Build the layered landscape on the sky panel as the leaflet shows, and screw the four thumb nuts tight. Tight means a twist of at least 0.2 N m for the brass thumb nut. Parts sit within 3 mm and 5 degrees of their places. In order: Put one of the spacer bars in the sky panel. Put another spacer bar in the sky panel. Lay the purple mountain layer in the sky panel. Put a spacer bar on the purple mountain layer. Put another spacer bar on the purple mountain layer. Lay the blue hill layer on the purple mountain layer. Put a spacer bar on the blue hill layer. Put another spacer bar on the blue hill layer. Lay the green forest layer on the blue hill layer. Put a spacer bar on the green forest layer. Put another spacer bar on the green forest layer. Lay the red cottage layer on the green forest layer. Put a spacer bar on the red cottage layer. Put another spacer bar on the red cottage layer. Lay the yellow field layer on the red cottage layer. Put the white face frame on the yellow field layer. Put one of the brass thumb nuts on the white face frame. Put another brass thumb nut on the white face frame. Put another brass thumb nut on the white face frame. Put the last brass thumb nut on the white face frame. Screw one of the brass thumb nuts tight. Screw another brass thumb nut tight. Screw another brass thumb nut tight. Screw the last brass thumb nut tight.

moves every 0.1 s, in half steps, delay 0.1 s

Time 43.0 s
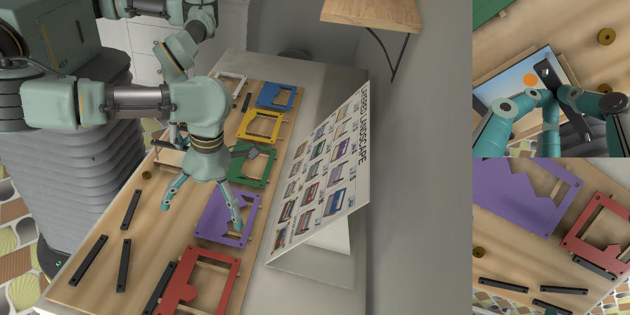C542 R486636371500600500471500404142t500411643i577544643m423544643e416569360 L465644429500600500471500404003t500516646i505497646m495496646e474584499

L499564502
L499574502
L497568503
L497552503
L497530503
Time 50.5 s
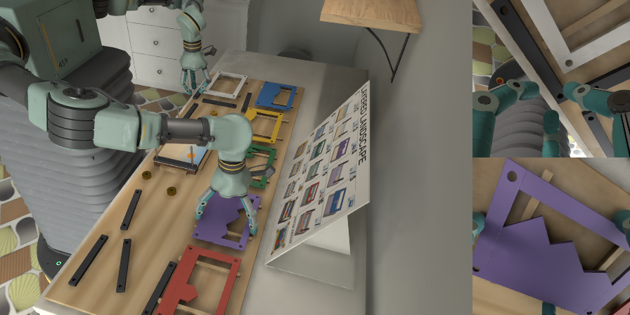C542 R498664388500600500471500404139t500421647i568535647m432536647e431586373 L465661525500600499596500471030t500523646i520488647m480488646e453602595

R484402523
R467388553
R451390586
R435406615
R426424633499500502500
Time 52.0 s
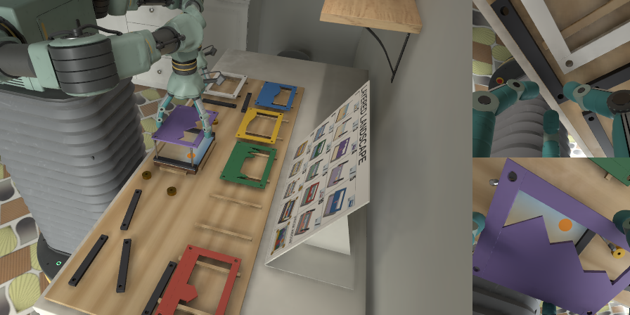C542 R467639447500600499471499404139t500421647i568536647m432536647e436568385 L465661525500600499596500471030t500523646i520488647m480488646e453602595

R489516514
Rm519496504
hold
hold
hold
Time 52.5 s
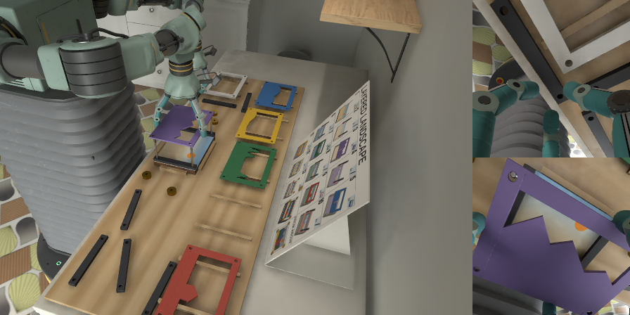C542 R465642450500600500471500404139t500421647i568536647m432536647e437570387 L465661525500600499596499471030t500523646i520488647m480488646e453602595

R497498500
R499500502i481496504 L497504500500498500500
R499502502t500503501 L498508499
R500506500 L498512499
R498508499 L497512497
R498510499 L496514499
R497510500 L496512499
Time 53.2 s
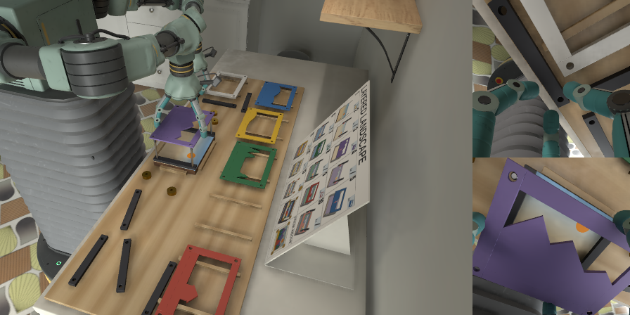C542 R466643450500600500471500404139t500421647i568536647m432536647e438571387 L465663525500600499596500472030t500523646i520488647m480488646e452603595

R497510500
R497510500 L498502499
R497512497
R497512497
R497512497
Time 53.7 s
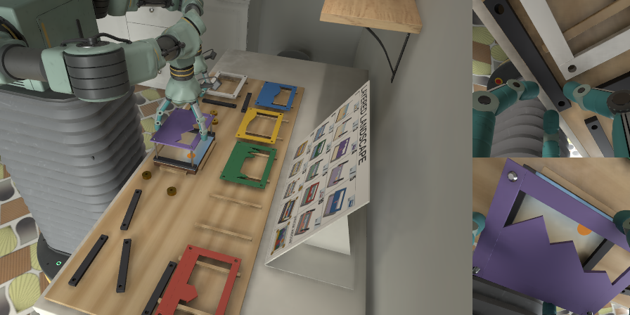C542 R466646450500600500471500404139t500421647i568536647m432536647e438573387 L465664525500600499596500472030t500523646i520488647m480488646e452604595

R498510499
Ri481497504
R497502500
Rt500502501m519497504
hold
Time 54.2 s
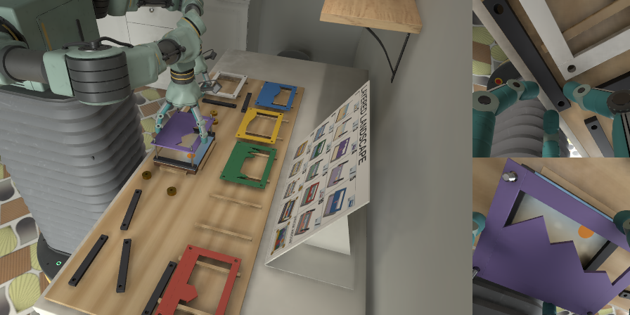C542 R466647450500600500471500404139t500421647i568537647m432536647e438574387 L465664525500600499596500472030t500523646i520488647m480488646e452604595

hold
R497514497
R497530497
R497552497i480496504
R498562499
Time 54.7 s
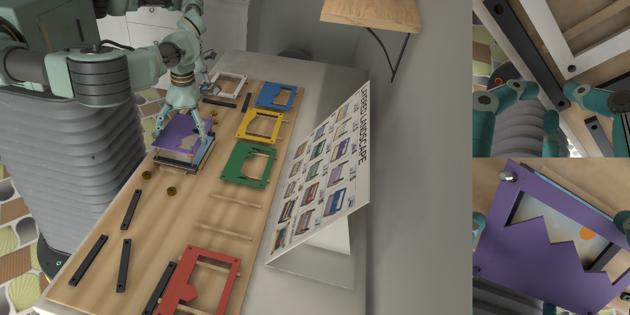C542 R466651450500600500471500404139t500421647i568537647m432537647e439577387 L465664525500600499596500472030t500523646i520488647m480488646e452604595

R497558500m520496504
R497544500
R496526499
hold
hold
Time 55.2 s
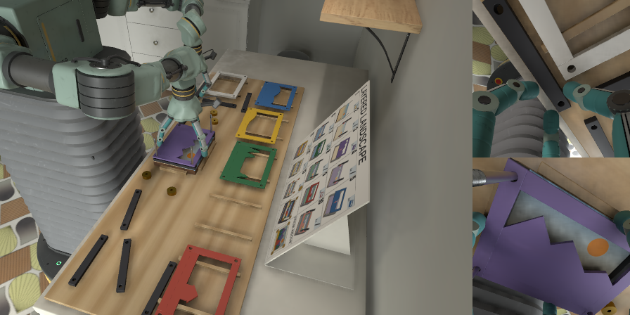C542 R466660450500600500471500404139t500421647i568537647m432537647e440582388 L465664525500600499596500472030t500523646i520488647m480488646e452604595

hold
hold
R498500499t500501500i490498502m510498502 L498498499t500496500i496503500m504502500
Rt500501500i500500501m500500501 L498500499
R498500499t500498500i501501500m499501500 Lt500496500i495503500m504502500
Rt500497500i502501500m498501500 Li495503500m504503500
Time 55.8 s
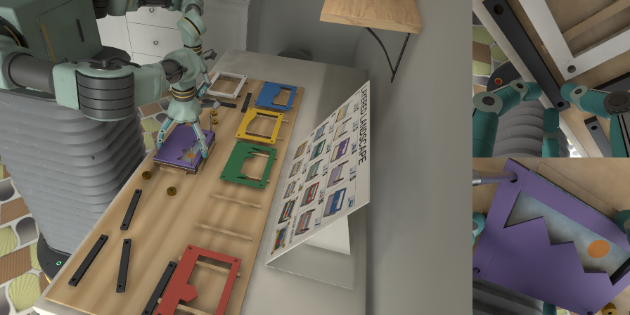C542 R466660450500600500471500404142t500421647i570538647m430538647e440583388 L465665525500600499596500472023t500520646i516490647m483490647e452604595

Rt500496499i502502499m498502499 Lt500501500i495503500m504503500
R498496499t500494497i505504497m495504497 Li499501499m504503500
R498482499i505504497m496504497 Lm505503500
R498462499i503504498m497503498 Lm505503500
R497428500m499502499 Lm505504499
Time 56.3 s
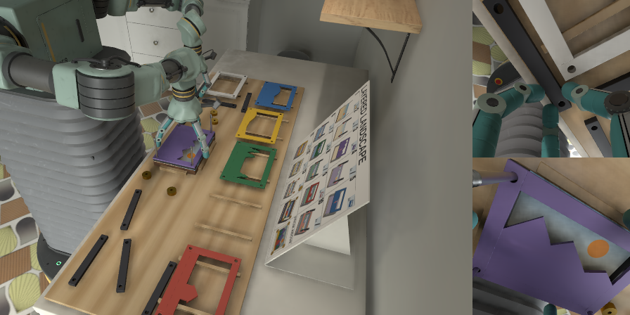C542 R466659450500600500471500404142t500414644i575542644m426542644e439581388 L465664525500600499596500472019t500521647i514491646m488492648e452604595

R497402500 Lm506505499
R497398500 Lm506505499
R497414500 L497498500m506505499
R496444499 Lt500494498i494504497m508506495
Lt500483492i482511489m520512485
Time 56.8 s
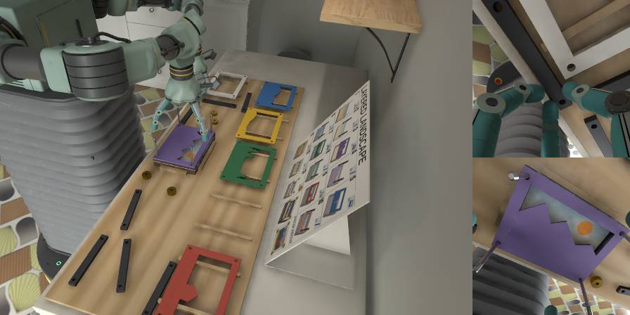C542 R465643450500600500471500404142t500413644i575543644m425543644e438571387 L465664525500600499596499471014t500522647i513492646m493494648e452604595

Lt500475487i473516480m527518475
Lt500474485i475515479m525518475
Lt500481489i477513481m524516477
Lt500480488i477514481m525517476
R498496499t500507503i497498502m502499502 L497498500
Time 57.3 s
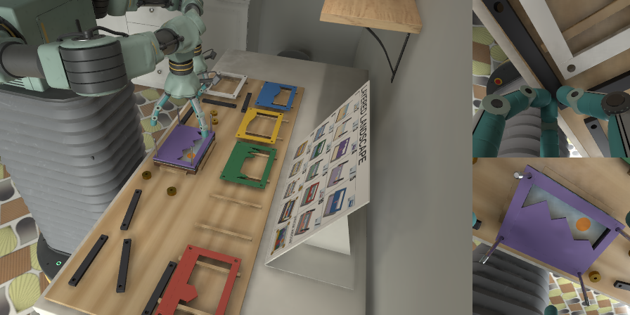C542 R465641450500600500471500404142t500413644i575543644m425543644e438570387 L465664525501600499596499472003t500515644i508495643m498496644e452604595

R495488493500502500500t500515503i490494503m508496503 L498488499
R491478482500506500500m509495503 L498470496502502501500
R478474457500518500500t500506500i491495501m509495501 L497436482502514501500
R464476427500532500500t500502500i490494500m511494500 L494408459500532500500
R449486394500546500500t500506500i490494500m510494500 L491392426500560500500
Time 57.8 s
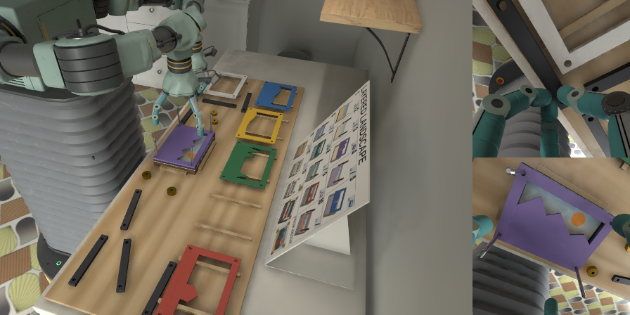C542 R463638446500600500464499407127t500427647i561535647m438536647e435568382 L465657524500600499594500466003t500516644i508496643m498496644e455601593

R438496373500556500500i491495500m510494500 L489394393500586500500
R433508361500562500500t500507500i490495500m510494500 L489408368501608498500
R431516357500564500500t500507500i490495500m510494500 L487426353501620498500
R431522357500566500500t500507500i490494500m510494500 L487442348501626498500
R430526358500566500500t500508500i490494500m510494500 L487456348500626500500
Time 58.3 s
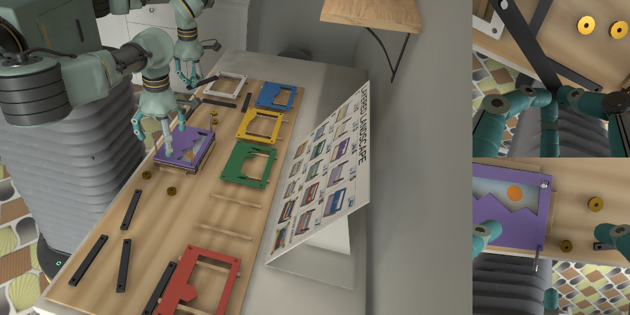C542 R452640420500600500431500428096t500439647i546527647m453527647e417570360 L464641500500600500553500415003t500516644i508496643m498496644e472591569

R428528360498566499500t500508500i490494500m510494500 L485468357500620500500
R428532360499564502500t500509500i490494500m510494500 L486480368500610500500
R430534361499564502500t500509500i490494500m511494500 L488490390500592500500m524516477
R431534362499564502500t500509500i489494500m511494500 L492496411500576500500
R431536362498564499500t500511500i489494500m511494500 L493502438498554499500
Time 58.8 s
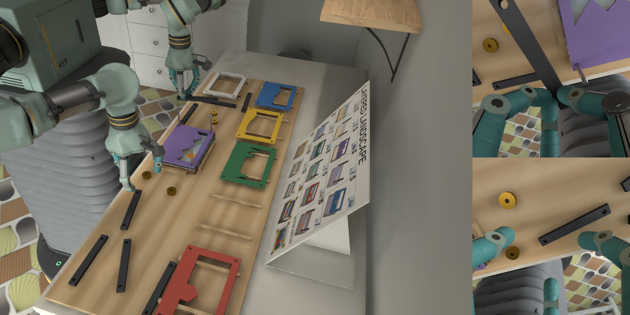C542 R439646393500600500407500463063t500453647i531518647m469518647e391577343 L461637475500600501486500401003t500516644i508496643m498496644e479583543

R431538362498564499500t500512500i494496500m509495500 L496506461498534499500
R432540365498562499500t500513500i495497500m505497500 L497506482498518499500
R435540368499560502500t500513500i497498500m503498500 L498504493
R440538380499556502500t500503499i494497498m505497498
R446534392499550502500t500510496i484491493m515491493
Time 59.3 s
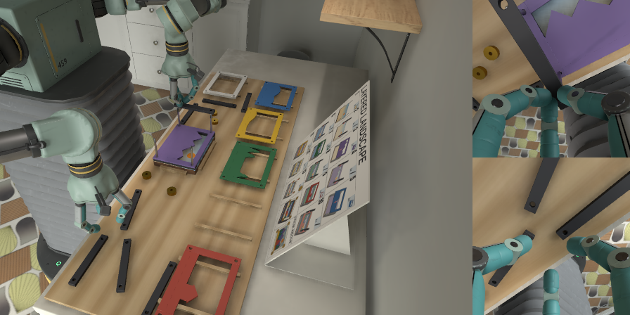C542 R427654367500600500400500504037t500471647i522513647m479512646e364584336 L461638470500600500471500404003t500516644i508496643m498496644e480582538

R456530411498542499500t500504499i497498499m503498499
R464526427498534499500t500511497i492495496m508496496
R473520450498524499500t500498502i508504504m492505504
R482514468t500498502i507504503
R490508484499508502500
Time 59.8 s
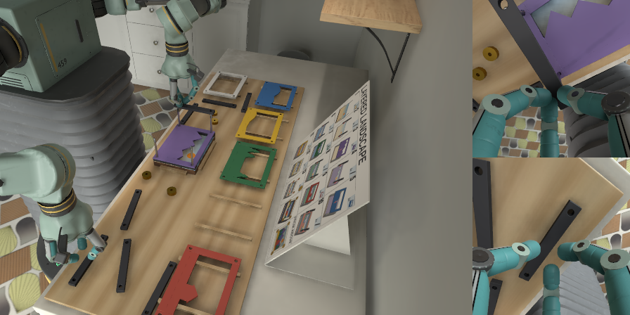C542 R420659353500600500403500525028t500476646i518510646m482511646e353587336 L461638470500600500471500404003t500516644i508496643m498496644e480582538

hold
hold
hold
R499496502
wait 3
R499496504 L499498504
R501496506 L501498506
hold
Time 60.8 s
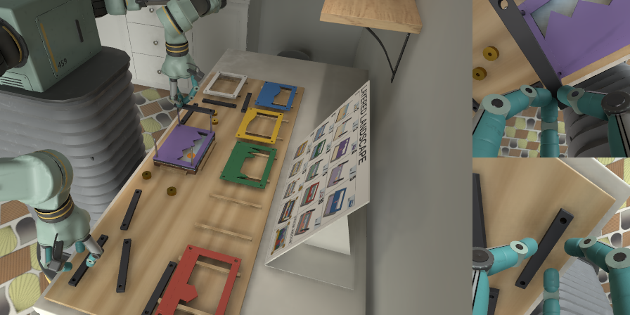C542 R420660352500600500404500527033t500475647i521512646m479512647e352587336 L461639470500600500471500404003t500516644i508496643m498496644e480582538

hold
hold
L497498503
R499496502
hold
R499498502 L497498503
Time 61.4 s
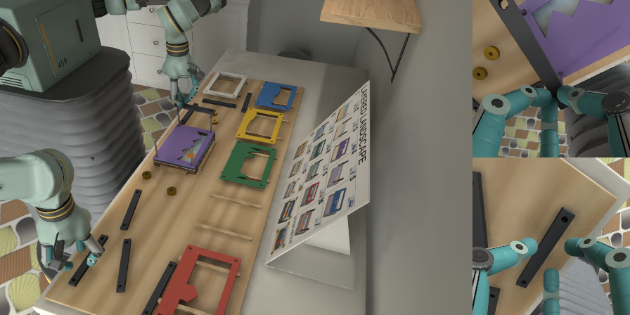C542 R420660352500600500404500527033t500475647i521512646m479512647e353587336 L461639470500600500471500404003t500516644i508496643m498497644e479582538

R499502502 L495500503500498500500
R497508503 L495504503500496500500
R497512503 L495506503
R497514503 L497510503
R499514502 L497510503
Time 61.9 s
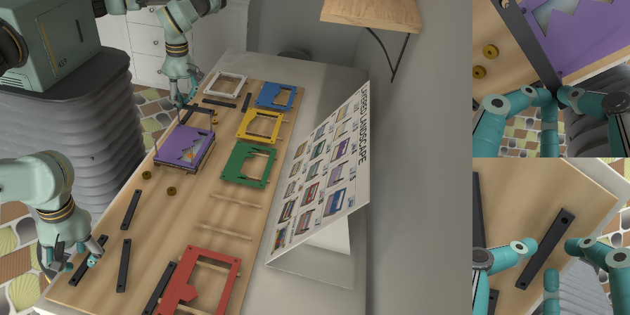C542 R420662352499600500404499527033t500475647i521512646m479512647e353587336 L461639471500600500472500404003t500516644i508496643m498497644e480583538

R499512502 L497512503
L499512502
L499512502
L499512502
L499512502
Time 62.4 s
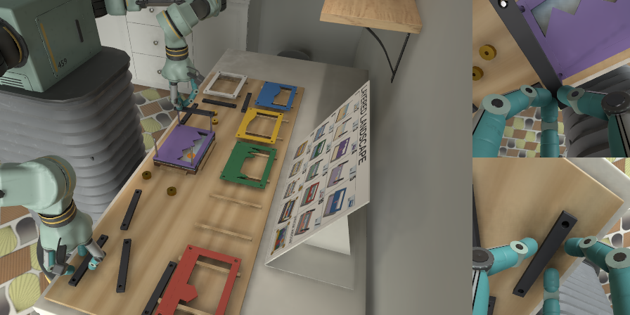C542 R420664352499600500404500527033t500475647i521512646m479512647e353588336 L461642471500600500473500404003t500516644i508496643m498497644e480585538

L497512503
L497512503
hold
hold
hold
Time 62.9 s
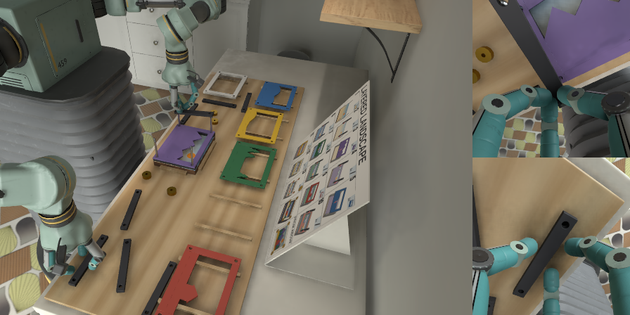C542 R420664352500600500404500527033t500475647i521512646m479512647e353588336 L461644470500600500472500404003t500516644i508496643m498497644e480586538

hold
R500498503t500505500i496498500m505497500 L500514503
R500500503 L500530503
Rt500505500i496498500m505497500 L499550504
Rt500505500i496497500m505497500 L499566504
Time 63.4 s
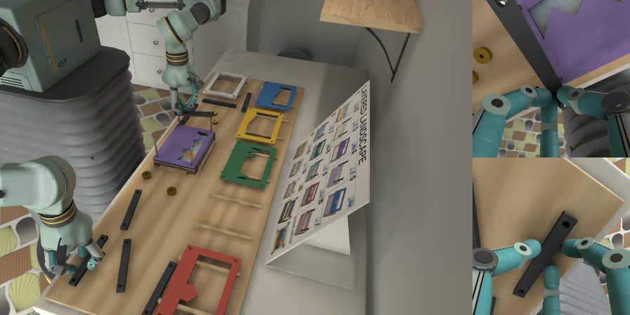C542 R420664352500600500404500527024t500480647i518510647m483510647e354588336 L460646470501600499472500404003t500515644i508496643m498496644e480587538

Rt500505500i496497500m505497500 L499574504
Rt500500499i496497500m505497500 L499578507t500481490e497560497
R504500501500500500500t500499499i495497500m506496499 L501574511t500484493e497556497
Ri495497499m506496499 L506500502502500501500e501498498
Ri495497500m506496499 L505498504502500501500t500486496e501490496
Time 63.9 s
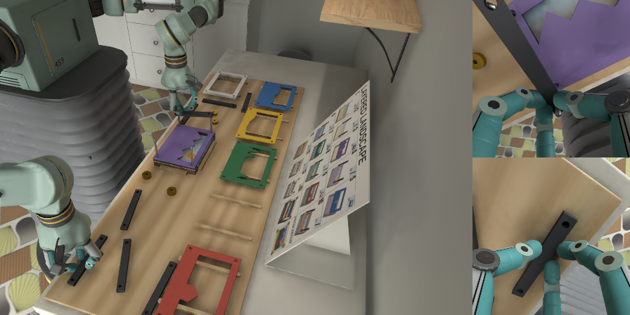C542 R419664352500600500404500527015t500480647i512508647m490507647e354588336 L460647469502600496472497404006t500512639i508491643m499491644e479591539

Ri495497500m505496500 L506500502m524522476
Rt500501500i495496500m505495500 Lt500484493
Ri494495499m504495499
Rt500505498i494495496m506494495 L504504501497498503500m524521475
Rt500508497i492494494m509493493 L507500503490498512500
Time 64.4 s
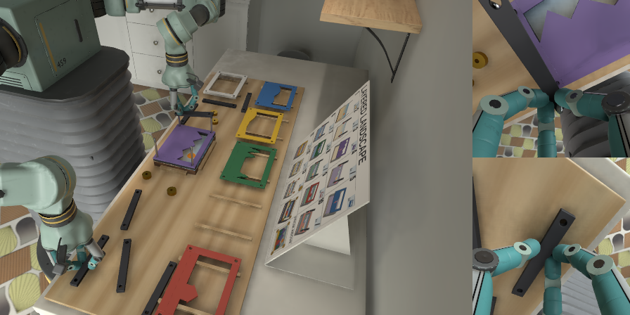C542 R420664352500600500404500527010t500478647i507505648m494505648e354588336 L460647469501600496472496404005t500513642i508493643m498492645e479589539

L508496506484496520500t500483491
Rm507494495 L508492506481496523500
L506492505484496520500
hold
L502494501
